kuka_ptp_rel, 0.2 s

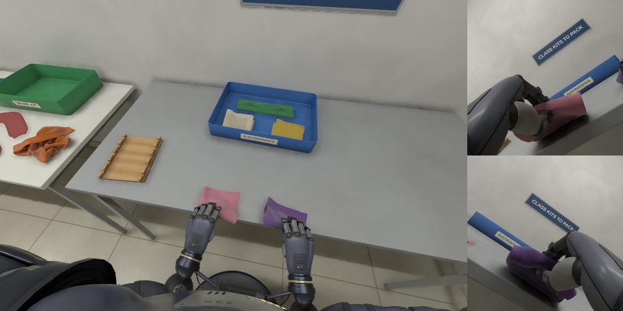R joints 19 43 -104 113 -85 -91 112, 339 -111 50, 85 11 -52, 51 7 86, 1, tips 16 40 123, 21 57 126, 4 56 124, -12 53 122, -28 53 110. L joints -15 39 -62 114 -102 -63 113, 341 108 51, 84 -12 -52, -52 7 -85, 0, tips 16 -41 122, 21 -56 125, 4 -57 124, -13 -53 122, -27 -55 109. Torso joints 786. Base. Head 10 52. Camera 124 13 640, 60 11 -79, 17 -98 0

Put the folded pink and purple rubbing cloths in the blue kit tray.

R: PTP_REL {A1 1.44, A2 2.16, A3 1.85, A4 6.73, A5 4.65, A6 2.26, A7 -3.97}
R: GRIP(0.0)
L: PTP_REL {A1 -0.02, A2 1.39, A3 2.40, A4 6.63, A5 7.55, A6 3.83, A7 -6.90}
L: GRIP(0.0)
